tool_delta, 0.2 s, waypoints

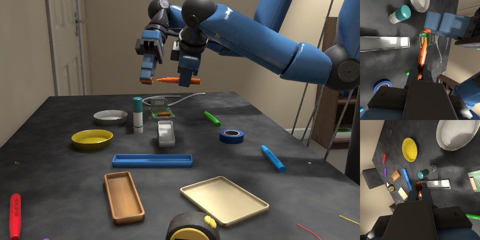R -90 171 929, -15 78 -61, 10 63 77, 14. L 14 169 907, -12 76 64, 10 -63 77, 14. Base. Camera 316, 0 30 95, 100 -1 0

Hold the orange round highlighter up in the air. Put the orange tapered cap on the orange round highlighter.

R476499498500501501486 L500500500500500501486 B500500500
